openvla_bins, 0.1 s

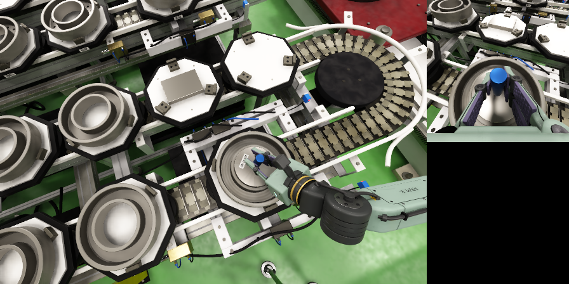R 113 49 559, -46 -33 82, 75 -64 17, 20. Camera 1575, -5 -33 -94

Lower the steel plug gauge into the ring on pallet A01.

128 128 128 128 128 128 0
